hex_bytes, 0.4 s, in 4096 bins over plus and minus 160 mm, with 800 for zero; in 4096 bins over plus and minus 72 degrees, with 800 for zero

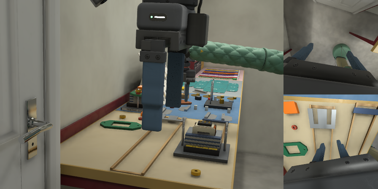R 172 304 1481, 1 100 -1, 100 -1 -1, 39. L 32 101 432, 0 100 0, 27 0 96, 110. Base. Camera 422, 1 19 98, 100 -4 0

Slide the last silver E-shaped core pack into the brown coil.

AFC7179FF80580C9729498038067FF800800800000800800800
